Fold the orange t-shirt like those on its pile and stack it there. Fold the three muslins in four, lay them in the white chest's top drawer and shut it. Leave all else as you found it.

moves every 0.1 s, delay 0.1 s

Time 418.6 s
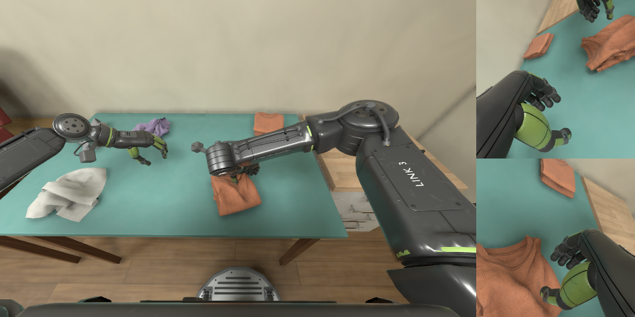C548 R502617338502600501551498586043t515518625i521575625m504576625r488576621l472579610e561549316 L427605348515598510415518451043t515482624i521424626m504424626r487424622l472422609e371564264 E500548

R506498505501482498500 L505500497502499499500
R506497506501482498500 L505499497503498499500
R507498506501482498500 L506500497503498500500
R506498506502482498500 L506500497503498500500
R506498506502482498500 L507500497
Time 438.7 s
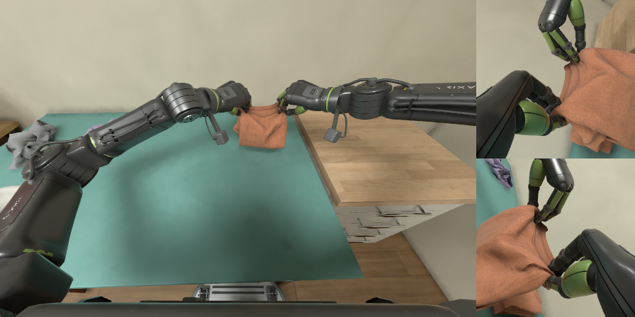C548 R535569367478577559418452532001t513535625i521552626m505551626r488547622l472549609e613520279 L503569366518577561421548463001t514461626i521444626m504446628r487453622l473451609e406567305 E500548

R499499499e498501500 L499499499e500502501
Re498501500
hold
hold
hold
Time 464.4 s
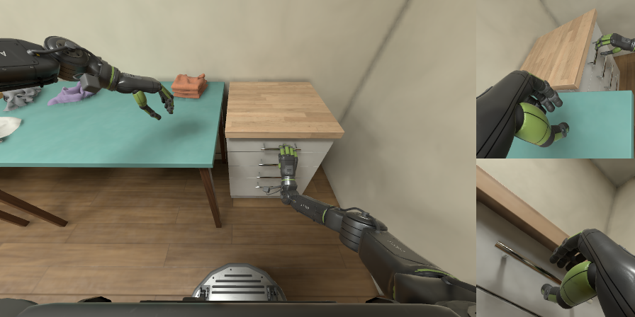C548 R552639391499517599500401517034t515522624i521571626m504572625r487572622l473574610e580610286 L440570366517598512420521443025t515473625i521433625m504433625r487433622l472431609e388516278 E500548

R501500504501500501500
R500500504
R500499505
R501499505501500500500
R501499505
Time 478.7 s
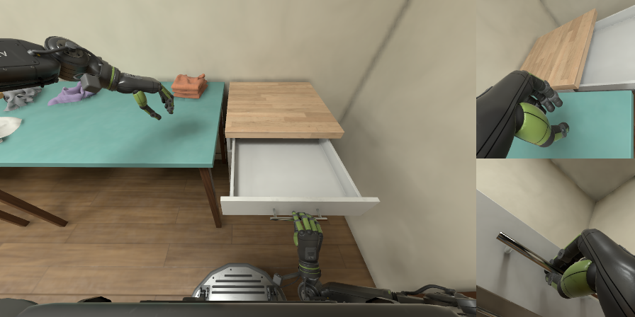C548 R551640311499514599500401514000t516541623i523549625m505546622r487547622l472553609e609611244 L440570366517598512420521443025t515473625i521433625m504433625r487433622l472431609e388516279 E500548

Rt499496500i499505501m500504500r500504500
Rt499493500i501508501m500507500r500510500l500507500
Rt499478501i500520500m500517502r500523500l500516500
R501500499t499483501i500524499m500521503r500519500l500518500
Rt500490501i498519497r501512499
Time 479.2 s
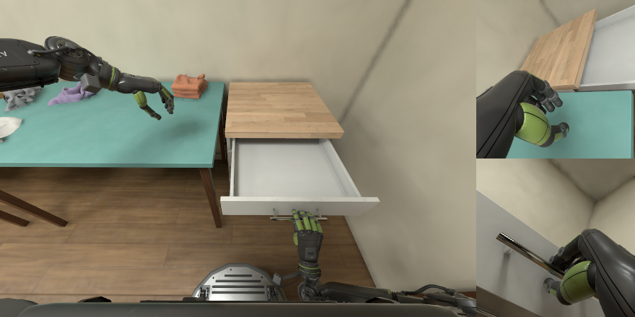C548 R551640311499514599500401514018t515526624i523562628m505557623r487562622l472565610e609611245 L439570366517598512420521443025t515473625i521433625m504433625r487433622l472431609e388516279 E500548

Ri498507498m499511501r500507500l500507499
hold
Rr500504500
Ri500499500
hold
hold
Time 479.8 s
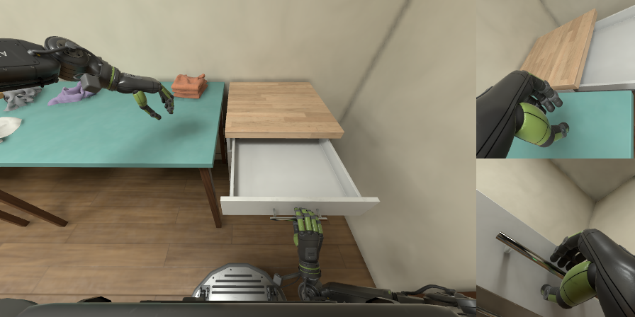C548 R552640311499514599500401514037t515521625i521573625m504572625r488573622l472575609e609611244 L439570366517598512420521443025t515473625i521433625m504433625r487433622l472431609e388516279 E500548

R501498486500499500500
R502495474
R502490477500499500500
R501483487
R500469496499501500500
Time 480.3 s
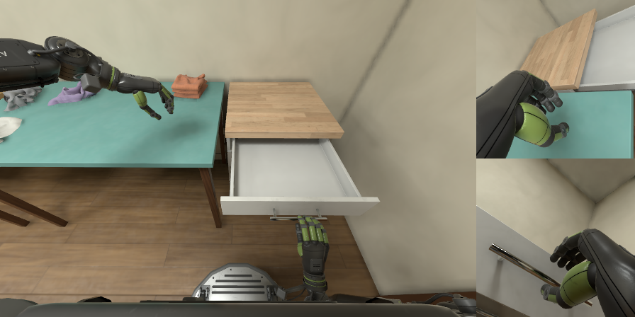C548 R552637303498514599500401514036t515521625i521573625m504572625r488573621l472575609e611609241 L439570366517598512420521444025t515473625i521433625m504433625r487433622l472431609e388516279 E500548

R500457502498501500500
R500456507498501500500
R500460511497500500500
R500464518496500500500
R500467526496500500500
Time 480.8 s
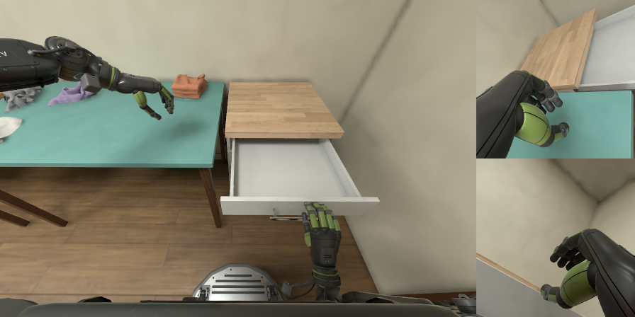C548 R552616306499520598500402520036t515521625i521573625m504572625r488573621l472575609e619599241 L439570366517598512420521443025t515473625i521433625m504433625r487433622l472431609e388516279 E500548

R499471533494500500500
R499474537493500500500e505488518
R499480539492500500500
R499484540491499500500
R499487542488498500500
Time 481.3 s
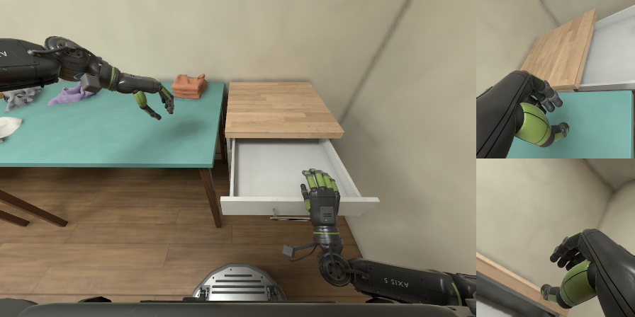C548 R551603325499533595499405533036t515521625i521573625m504572625r488573621l472575609e623592249 L439570366517598512420521443025t515473625i521433625m504433625r487433622l472431609e388516279 E500548

R500489544486497500500
R500490542486495500500
R500491538486495499500e503482520
R501492532486494499500
R502493527487493499500
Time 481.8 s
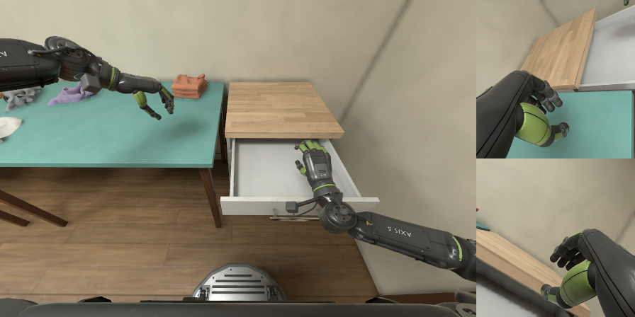C548 R550598347493556583495417555036t515521625i521573625m504572625r488573621l472575609e624585259 L439570366517598512420521443025t515473625i521433625m504433625r487433622l472431609e388516279 E500548

R503494523487492498500
R504494520488490497500
R504494519488489498500
R504495517488488497500
R504495515489487497500
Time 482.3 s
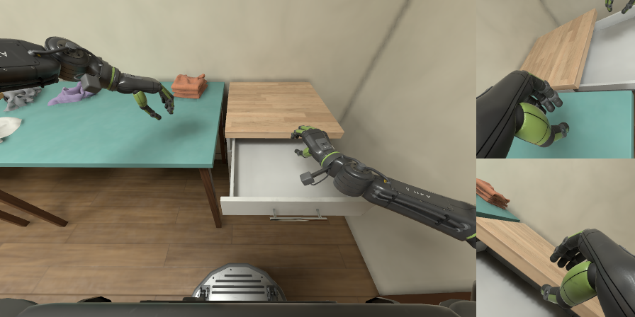C548 R551596358482574565480433571036t515521625i521573625m504572625r488573621l472575609e626574264 L439570366517598512420521443025t515473625i521433625m504433625r487433622l472431609e388516279 E500548

R505494513490487497500
R504494510490487496500
R503495507490487495500
R503495505491488496500e499473510
R503496504492489496500e498473511
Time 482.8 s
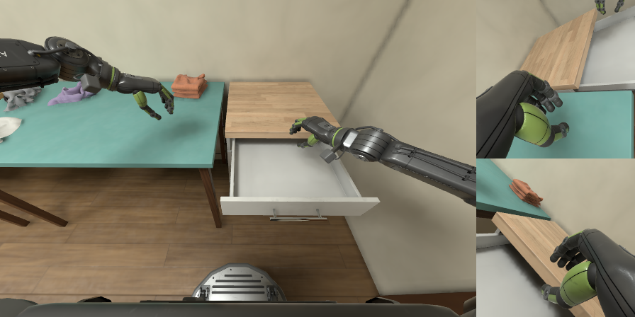C548 R553594364475586544456449574036t515521625i521573625m504572625r488573621l472575609e627561268 L439570366517598512420521443025t515473625i521433625m504433625r487433622l472431609e388516279 E500548

R504496503493490495500e497480511
R504495503493489494500e495489510 Le500500501
R504495503493487494500e493495512
R504496503493486494500e493499513
R503496502493486494500e492499514
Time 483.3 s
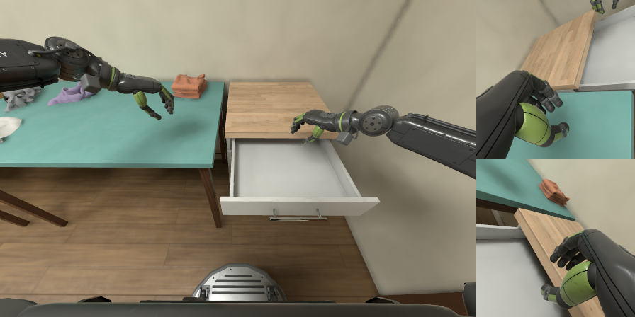C548 R555593366477594526436465569036t515521625i521573625m504572625r488573621l472575609e625552274 L439570366517598512420521443025t515473625i521433625m504433625r487433622l472431609e388516279 E500548

R504496501493487494500
R504496501495488494500
R503497500497491495500
R501498499498495497500
R500498499499498499500
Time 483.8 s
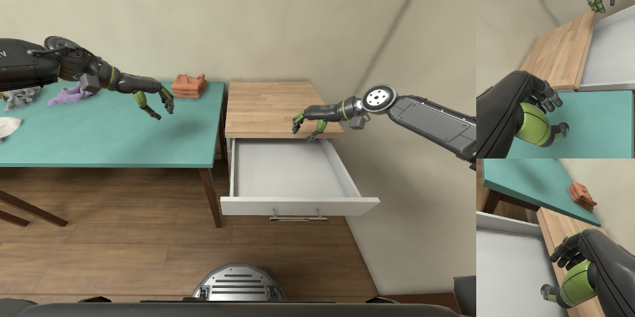C548 R557592366482598513421478557036t515521625i521573625m504572625r488573621l472575609e621552281 L439570366517598512420521443025t515473625i521433625m504433625r487433622l472431609e388516278 E500548

hold
hold
hold
R500499499
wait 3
R499497499 L500497499
R499492499e500492501 L500492499e500493500
R500484499e500484501 L500484499e500485501
R500477499e500479500 L500478499e500479500
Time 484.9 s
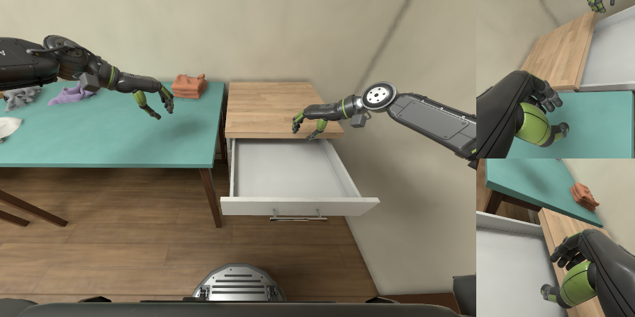C548 R557591366483598512420479556036t515521625i521573625m504572625r488573621l472575609e620551282 L439569366517598512420521443025t515473625i521433625m504433625r487433622l472431609e388516278 E500548

R500473499e500477501 L500474499e501477500
R500473499e499477501 L500473499e501477500
R500475499e499478501 L500475498e501478500
R500478499e499480501 L500478498e501479500
R500481499e499481501 L500481499e500481501
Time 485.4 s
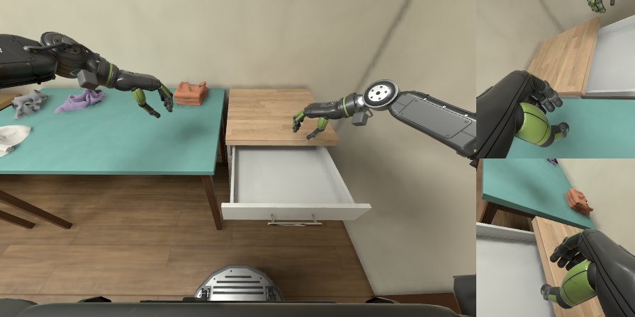C548 R557590366483598512420479556036t515521625i521573625m504572625r488573621l472575609e620551282 L439568366517598512420521443025t515473625i521433625m504433625r487433622l472431609e388515278 E500548

R500480499e499480501 L500479499e500480501
R500478499e499479501 L499478499e500479501
R500479499e500479501 L500480499e500480501
R500484498e500481501 L500484499e500482502
R500491499e500489501 L500491498e500489502
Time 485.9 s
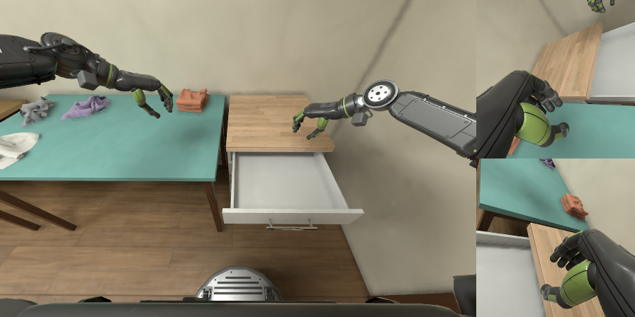C548 R557590366483598512420479556036t515521625i521573625m504572625r488573621l472575609e620551282 L439568366517598512420521443025t515473625i521433625m504433625r487433622l472431609e388515278 E500548

R500497499
hold
L500498499
hold
hold
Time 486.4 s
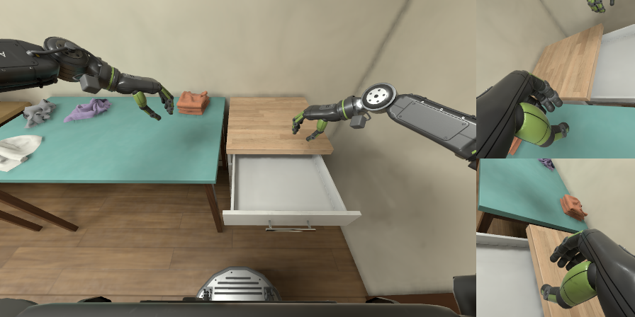C548 R557592366483598512420479556036t515521625i521573625m504572625r488573621l472575609e620551281 L439570365517598512420521443025t515473625i521433625m504433625r487433622l472431609e388516278 E500548

B500501500
B501504500
L499499499 B502509500
B502513500
B503516500
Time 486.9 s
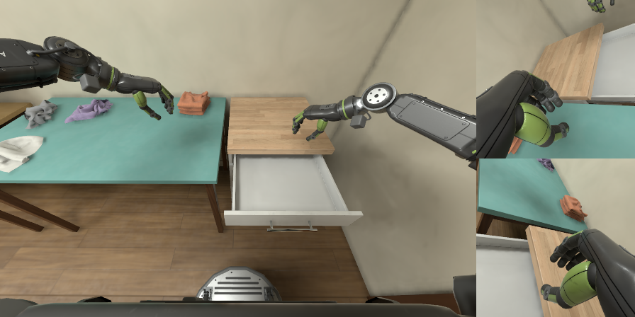C548 R557592366482598512420479556036t515521625i521573625m504572625r488573621l472575609e620551281 L439570366517598512420521443025t515473625i521433625m504433625r487433622l472431609e387516278 E500548

B503520500
B504524500
B505528500
B506532500
B506535500
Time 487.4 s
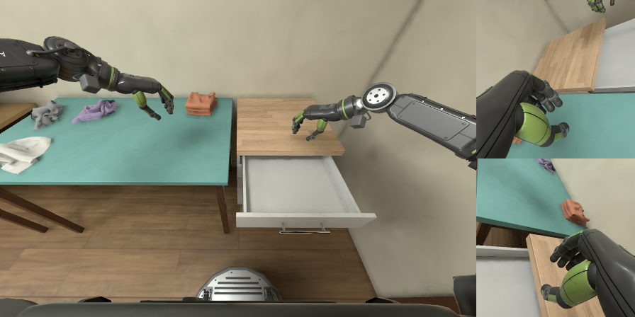C548 R557592366483598512420479556036t515521625i521573625m504572625r488573621l472575609e621551281 L439570365517598512420521443025t515473625i521433625m504433625r487433622l472431609e389516278 E500548

B506538501
B507542501
B508545500
B509548500
B509550500
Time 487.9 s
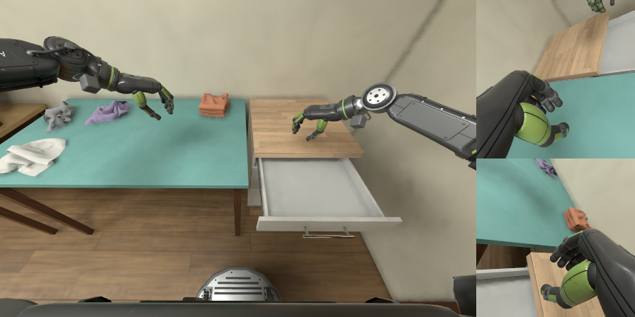C548 R557592366483598512420479556036t515521625i521573625m504572625r488573621l472575609e622551281 L439570365517598512420521443025t515473625i521433625m504433625r487433622l472431609e390516278 E500548

B509554500
B510556500
B510558501
B510560501
B511562500
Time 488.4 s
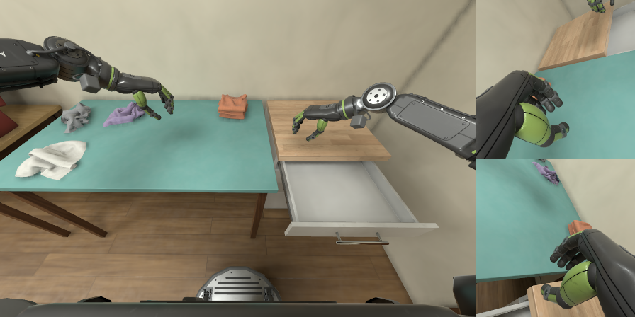C548 R557592366483598512420479556036t515521625i521573625m504572625r488573621l472575609e623551281 L439570365517598512420521443025t515473625i521433625m504433625r487433622l472431609e391516278 E500548

B512564500
B512566501
B511567501
B511567500
B512568500
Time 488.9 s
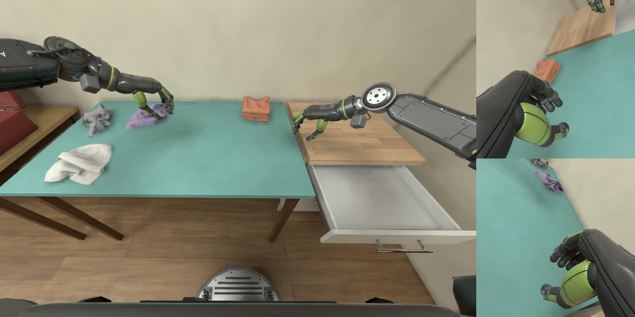C548 R557592365483598512420479556036t515521625i521573625m504572625r488573621l472575609e624551281 L439570365517598512420521443025t515473625i521433625m504433625r487433622l472431609e391516277 E500548

B513569500
B512569500
B512569501
B512570501
B512569500
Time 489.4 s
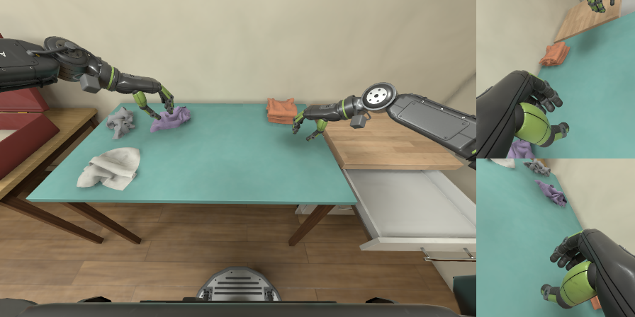C548 R557592366483598512420479556036t515521625i521573625m504572625r488573621l472575609e620551281 L439570365517598512420521443025t515473625i521433625m504433625r487433622l472431609e388516278 E500548

B512569500
B512567501
B512566501
B512566500
B511564500
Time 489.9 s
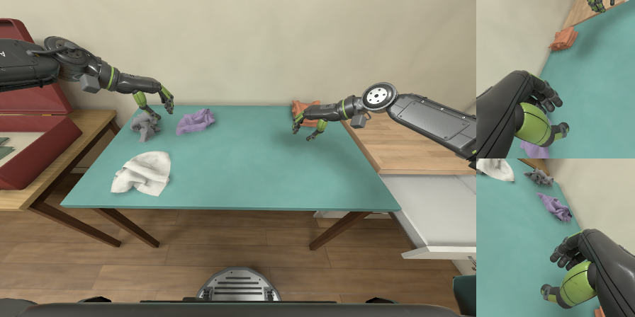C548 R557592366483598512420479556036t515521625i521573625m504572625r488573621l472575609e624551281 L439570365517598512420521443025t515473625i521433625m504433625r487433622l472431609e391516277 E500548

B511562500
B510560500
B510559500
B510556501
B509554501
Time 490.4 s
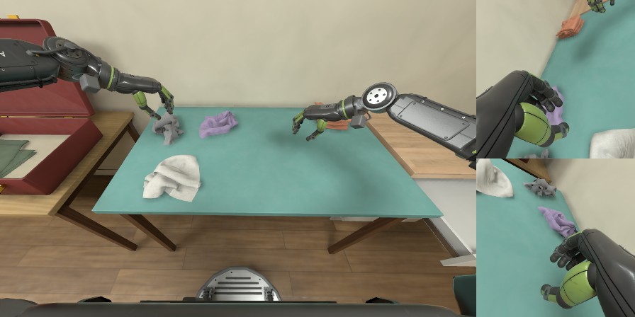C548 R557591366483598512420479556036t515521625i521573625m504572625r488573621l472575609e624551281 L439570365517598512420521443025t515473625i521433625m504433625r487433622l472431609e391516277 E500548

B509551500
B509549500
B508545500
B507542500
B507539500
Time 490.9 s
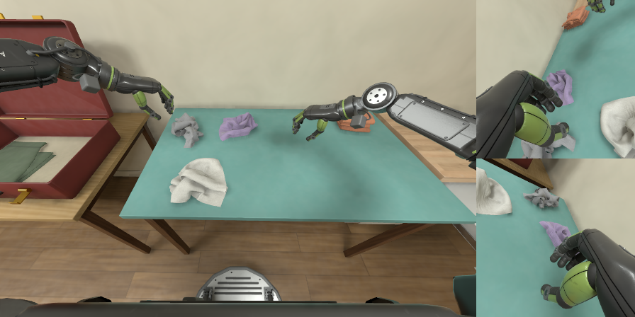C548 R557592365483598512420479556036t515521625i521573625m504572625r488573621l472575609e623551281 L440570365518598512420521443025t515473625i521433625m504433625r487433622l472431609e390516277 E500548

B506536501
B505532500
B505528500
B505524500
B504521500
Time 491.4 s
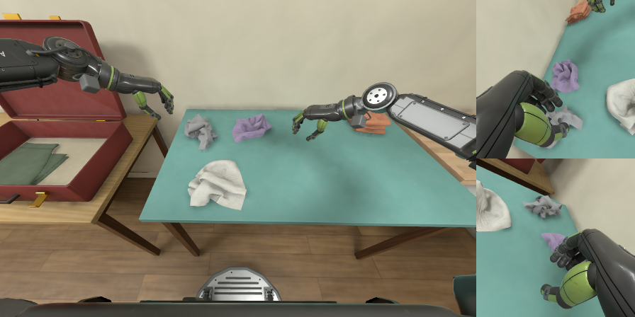C548 R557591366483598512420479556036t515521625i521573625m504572625r488573621l472575609e622551281 L440570365518598512420521443025t515473625i521433625m504433625r487433622l472431609e390516278 E500548

B503517500
B502513500
B501509500
B501505500
hold
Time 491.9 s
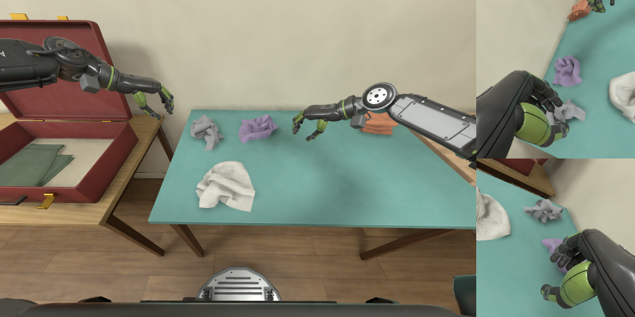C548 R557591365483598512420479556036t515521625i521573625m504572625r488573621l472575609e621551281 L440570365518598512420521443025t515473625i521433625m504433625r487433622l472431609e388516278 E500548

hold
hold
hold
hold
R492502493500502500500t500503500i500498500m500497500r500497500l500497500 L500504495501501499500t500502500i500498500m500498500r500497500l500497500e495507499
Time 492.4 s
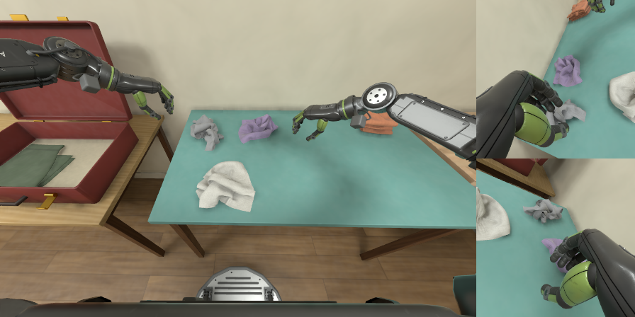C548 R557592366483598512420479556036t515521625i521573625m504572625r488573621l472575609e620551281 L439570365517598512420521443025t515473625i521433625m504433625r487433622l472431609e387516278 E500548

R485506487500504499500t500505499i500499500m500499500r500496500 L501510491e489514496
R479509481499506498500t501515497i500494499m500497499 L501515486501501498500m500498500e485518493
R475511476499508498500t500504499i500499500m500499500 L502518482502502497500e483521491
R473513474499509499500t501511497i500494499m500497499 L503521481503503497500e483525491
R472514475499510499500t500497501i500501501m500500501 L505523481502503497500e484527491
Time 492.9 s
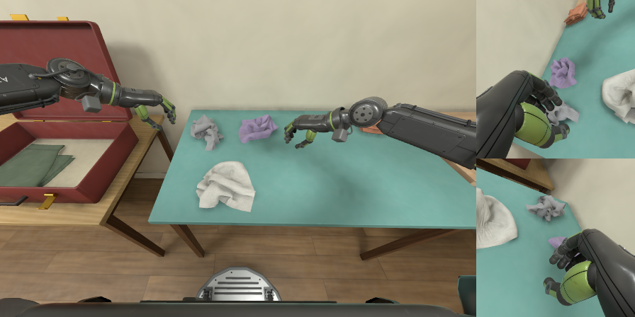C548 R549596358486598512425482563023t516532623i521569625m504570624r488570621l472572609e622550279 L440576360520597514420524446029t515475625i521431625m504431625r487430622l472429609e381523275 E500548

R473515475499510499500t499493502i500500501m500500501 L506523481502502497500e485528490
R474515475498510499500 L506523480502502497500e486528489
R475516475498510499500 L506523479502503496500e487528488
R475516476499511499500t500498500 L507523479502503496500e490524489
R475516476499511499500 L508524478502503496500
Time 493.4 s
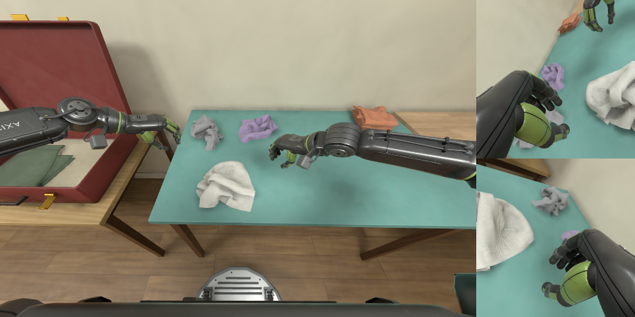C548 R533606343491599512439485578030t515525625i521569626m504569626r488570621l472572609e620550282 L444591349528595516419532452029t515475625i521431625m504431625r487430622l472429609e373538269 E500548

R476516477498511499500 L509525478502503496500
R477516477498512499500 L510525478502502497500
R477517477498512499500 L511526477502502497500
R477518476498512499500 L513527476502503496500
R477519476499513499500 L514528476502503496500
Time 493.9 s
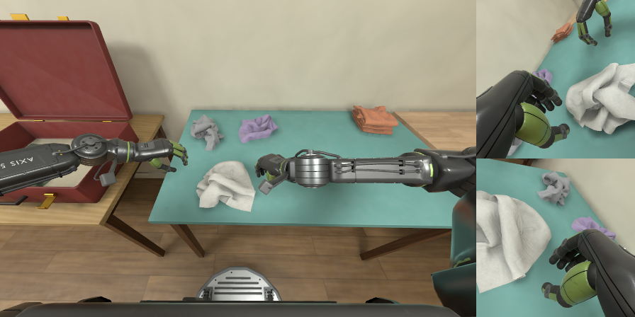C548 R521615332495599510455489589030t515524624i521569626m504569626r488570621l472572609e611557294 L449604339534592519419539456029t515475625i521431625m504431625r487430622l472429609e370547263 E500548

R478519477499513500500 L514528475502503496500
R480519477498513500500 L515527475502503496500
R485515482498510499500 L513521480502502497500
R490510488499507499500e477511510 L509515486501501498500
R496505493e488504505 L505507492
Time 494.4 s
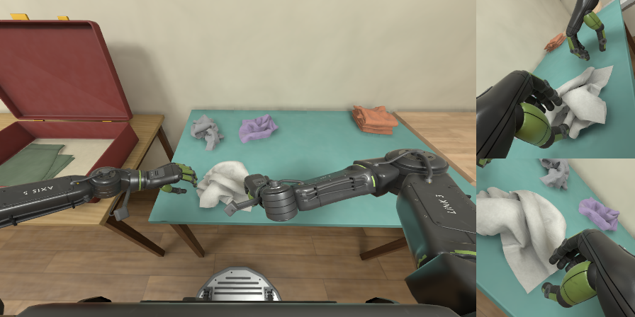C548 R510625320498600507477492597030t515524624i521569626m504569626r488570621l472572609e593570305 L457620326542589520420546462029t515475625i521431625m504431625r487430622l472429609e369556261 E500548

hold
R501500499
hold
hold
hold
R498501500499501500500
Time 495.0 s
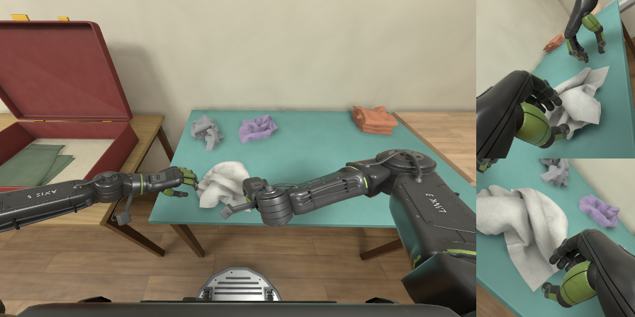C548 R509627319499600507479493598030t515524624i521569626m504569626r488570621l472572609e590572306 L458621325542588520420547462029t515475625i521431625m504431625r487430622l472429609e369558261 E500548

R496504500498502500500
R495508499497502500500
R495510500497502500500
R495511500498501500500
R497511500498501500500
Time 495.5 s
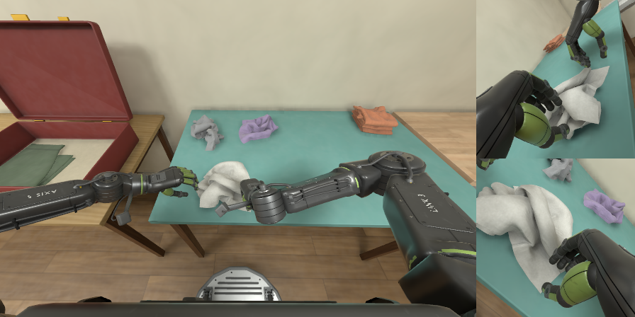C548 R507630319499600503482497598030t515524624i521569626m504569626r488570621l472572609e587574307 L458621325542588520420547462029t515475625i521431625m504431625r487430622l472429609e369558261 E500548

R499511499498501500500
R500511499498500500500
R501509499
R501506499e499500501
R501503499
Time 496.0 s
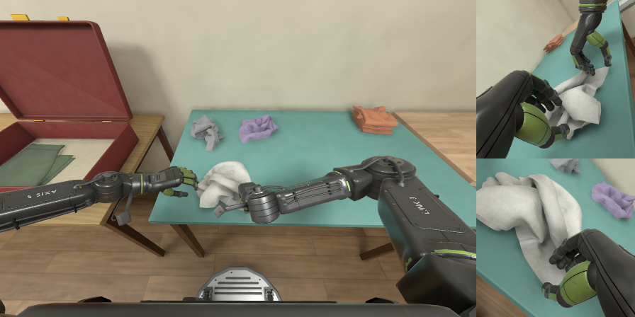C548 R505637319500600500483500598030t515524624i521569626m504569626r488570621l472572609e586578306 L458621325542588520420547462029t515475625i521431625m504431625r487430622l472429609e369558261 E500548

R501500499500500500500
hold
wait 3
R501500500
hold
R501501499500500499500
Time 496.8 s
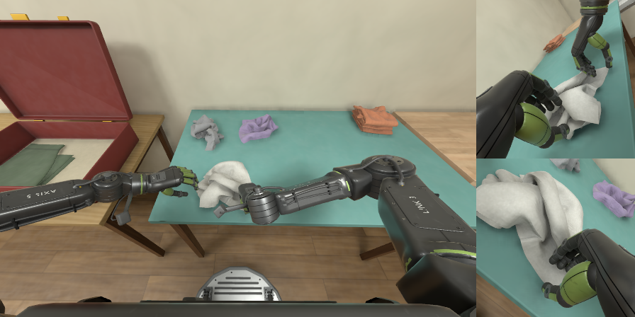C548 R506637319500600500483500599030t515524624i521569626m504569626r488570621l472572609e585577307 L458621325542588520420547462029t515475625i521431625m504431625r487430622l472429609e369558261 E500548

R501501499
hold
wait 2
R500500499
R500502499
R501503499
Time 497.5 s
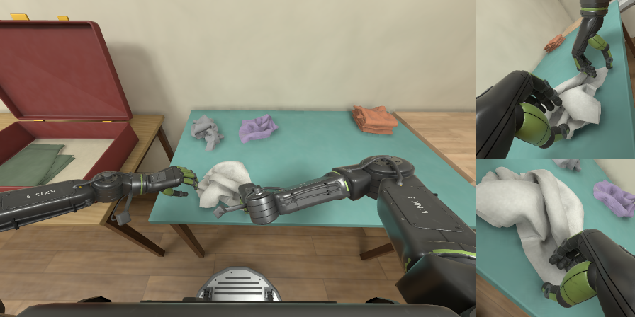C548 R506638319501600499483501599030t515524624i521569626m504569626r488570621l472572609e585577307 L458621325542588520420547462029t515475625i521431625m504431625r487430622l472429609e369558261 E500548

hold
R501503499500500500500
hold
Ri500501500
hold
Rm501501500
hold
Rt500505500i500496500m500496500r500495500l500495500
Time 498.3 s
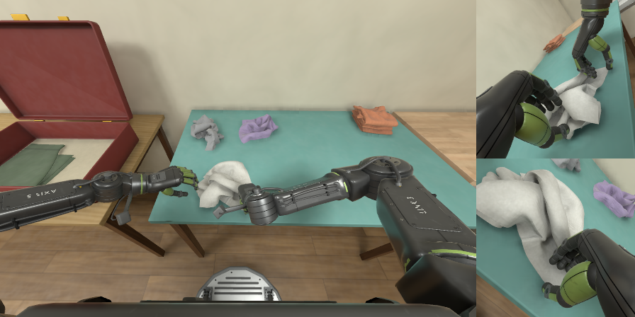C548 R505639320500600500483500599029t515524624i521569625m504569625r488570621l472572609e585578307 L458621325542588520420547462029t515475625i521431625m504431625r487430622l472429609e369558261 E500548

R502502499
Rr500495500l500495500
Rt500506500i500496500m500495500r500495500l500495500
R502501500i500496500m500495500r500495500l500495500
Rt500506499i500496500m500495500r500495500l500495500
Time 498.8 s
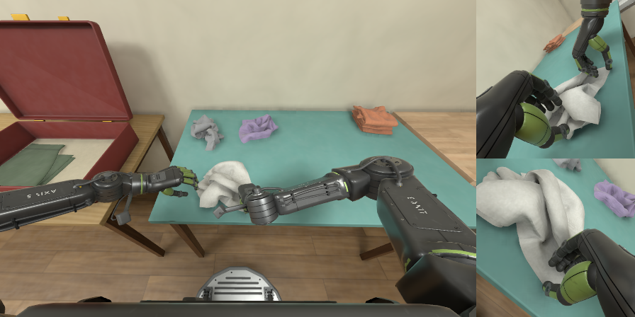C548 R505639319500600500483500598023t515527625i521564625m504564625r488564622l472566609e585578307 L458621325542588520420547462029t515475625i521431625m504431625r487430622l472429609e369558261 E500548

Rt500507499i500496500m500495500r500495500l500495500
Ri500496500m500495500r500495500l500496500
R501502499t500504500i500496500m500495500r500495500l500496500
Rt500503500i500496500m500495500r500495500l500496500
Rt500504500i500496500m500495500r500495500l500496500
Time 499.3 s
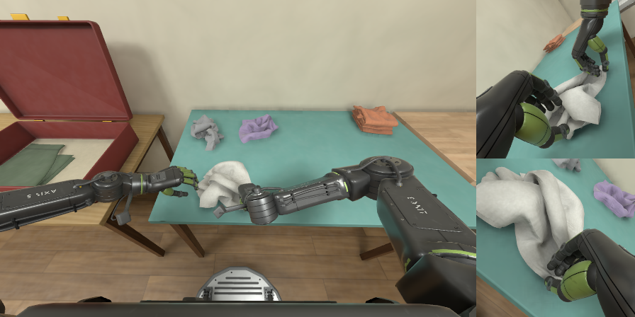C548 R505639320500600500483500598007t515535624i521557625m504555625r488555622l472559609e585578307 L458621325542588520420547462029t515475625i521431625m504431625r487430622l472429609e369558261 E500548

Rt500504500i500496500m500495500r500495500l500495500
Rt500505500i500496500m500495500r500495500l500495500
Rt500505500i500496500m500495500r500496500l500495500
Rt501506500i500496500r500497500l500495500
Rt501508499i500495499
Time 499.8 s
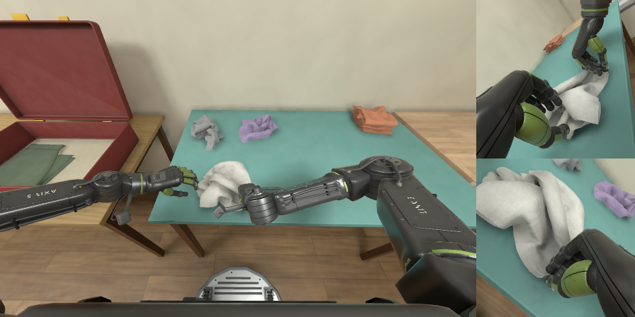C548 R505638320500600500483500598000t514537625i521552626m504549626r488548622l472551609e585578307 L458621325542588520420547462029t515475625i521431625m504431625r487430622l472429609e369558261 E500548

R502502499t501506499i500496499m500498499
Rt501512496i500494498m501496498
R502501499t502519493i499491496m501494497
Rt502523491i499489495m501493496
R501502499
R501502500i499490496
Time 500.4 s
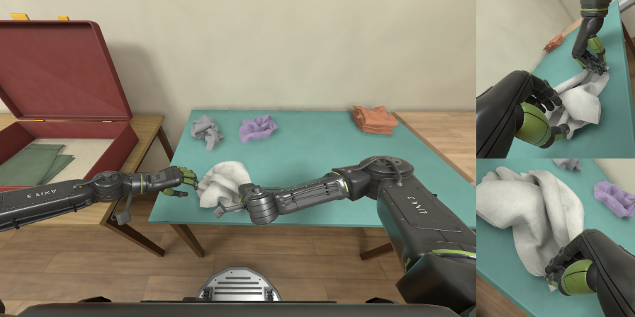C548 R506639319500600500483500598000t515544624i521549625m504547625r488547622l472549609e585578307 L458621325542588520420547462029t515475625i521431625m504431625r487430622l472429609e369558261 E500548

Rt503515494m500496498
hold
R501501500
R501501501
R501502501
hold
